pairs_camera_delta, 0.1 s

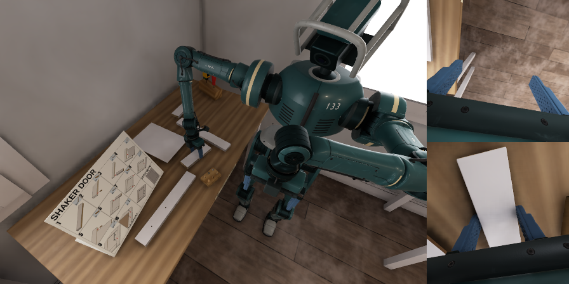R -92 64 1132, 10 74 67, 73 40 -56, 58. L 146 142 545, -2 66 75, 88 37 -30, 110. Base. Camera 1719, 2 -66 -75

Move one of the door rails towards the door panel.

R: grip=+13 | L: position x=-1 y=+0 z=+0 | base forward=+0 left=+0 turn_left=+0.0
